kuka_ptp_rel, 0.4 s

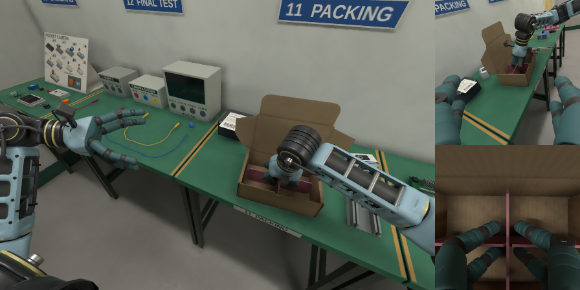R joints 70 23 -73 98 -128 93 -23, 529 -42 48, 38 0 -93, 3 -100 1, 16, tips 19 -16 130, 19 16 131, -19 16 131, -19 -16 131. L joints -7 38 47 120 -62 91 -152, 380 312 230, 45 -86 -22, -88 -38 -30, 112, tips 19 66 131, 19 -66 131, -19 -66 131, -19 66 131. Torso joints 597. Base. Camera 132 28 504, 70 23 -67, 32 -95 0

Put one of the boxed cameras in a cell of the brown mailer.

R: PTP_REL {A1 3.44, A2 1.16, A3 3.00, A4 1.78, A5 3.84, A6 3.81, A7 -1.10}
R: GRIP(87.8)
R: SET_thumb({thumb_x 0.0, thumb_y -37.7, thumb_z 0.3})
R: SET_index({index_x 0.0, index_y 38.1, index_z 0.3})
R: SET_middle({middle_x 0.0, middle_y 38.6, middle_z 0.3})
R: SET_ring({ring_x 0.0, ring_y -38.1, ring_z 0.3})
